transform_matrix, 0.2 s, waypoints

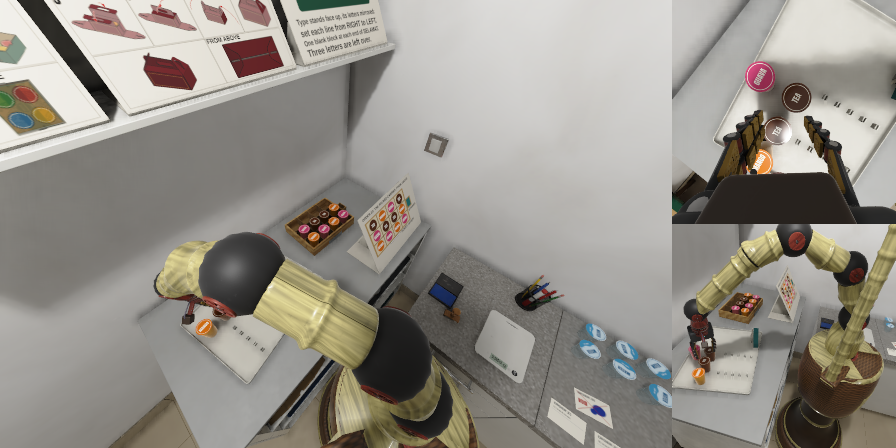R 498 467 942, 22 -7 -97, -30 -95 0, 65. Base. Camera 50 174 1751, 62 -21 -75, -32 -95 1
matrix: 0.929 -0.298 0.221 0.498 -0.291 -0.955 -0.067 0.467 0.231 -0.002 -0.973 0.942; gripper: 0.065
base: 0.000 0.000 0.000

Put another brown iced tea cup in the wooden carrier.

matrix: 0.927 -0.298 0.228 0.484 -0.290 -0.955 -0.071 0.485 0.239 0.000 -0.971 0.933
